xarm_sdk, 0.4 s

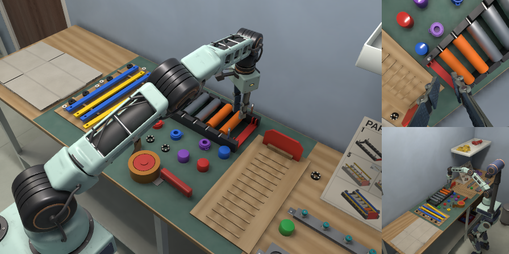R 710 -86 150, 6 0 -100, 46 88 3, 29. Base. Camera -99 -469 924, 57 42 -70, 61 -79 2
arm.set_servo_cartesian([710.4, -85.9, 149.5, 178.3, 3.2, 152.2])
arm.set_gripper_position(181)
base.move(0.0, 0.0, 0.0)

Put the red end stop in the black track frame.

arm.set_servo_cartesian([718.5, -114.1, 175.5, 176.0, 4.4, 135.3])
